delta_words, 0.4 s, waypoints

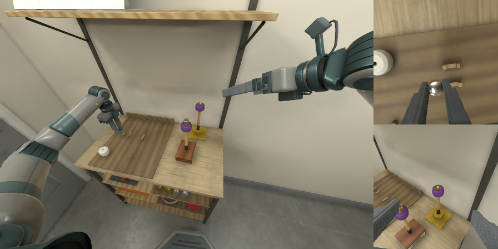R 189 210 382, -38 59 71, 92 14 37, 128. L -430 571 548, -1 100 1, 18 0 98, 25. Base. Camera 1512, 0 69 73, 100 0 0

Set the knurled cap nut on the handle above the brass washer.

R right 0 tipaway 0 L right 146 up 75 away 17 ccw 6 close 10 B500500500
